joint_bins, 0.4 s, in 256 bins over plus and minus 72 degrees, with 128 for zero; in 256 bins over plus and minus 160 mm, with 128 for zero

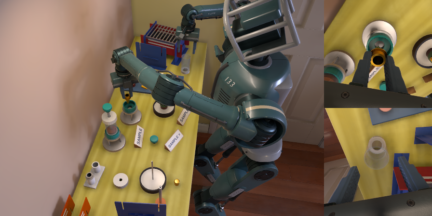R joints 104 111 -94 136 -87 99 -55, 238 -415 136, 0 1 -100, 99 -17 0, 65. L joints 110 -11 -118 56 -55 77 -12, 507 -87 148, 0 0 -100, -94 -34 0, 23. Torso joints 401. Base. Camera 343 827 1075, 1 -67 -74, -100 -1 0

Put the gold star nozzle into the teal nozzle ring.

121 129 118 130 118 115 128 150 125 129 126 132 126 123 131 42 128 128 128 128
